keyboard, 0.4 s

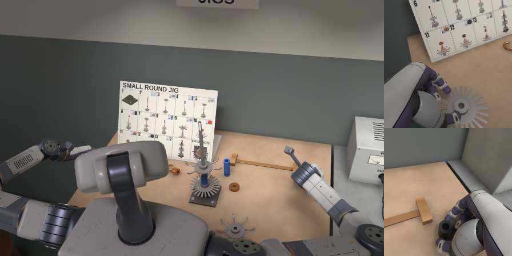R 329 1053 968, -24 88 40, 86 0 51, 18, tips 15 24 124, 15 70 125, 6 44 74, -10 40 66, -22 39 60. L -452 1016 1045, 44 88 -17, -36 0 -93, 21, tips 15 -22 124, 15 -72 126, 7 -44 74, -10 -40 66, -21 -40 59. Base. Camera 1075, -5 63 78, 100 8 0

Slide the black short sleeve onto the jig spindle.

R> w1 q1 x7 thumb 0 4 0 index 0 -3 0 L> d8 f12 s3
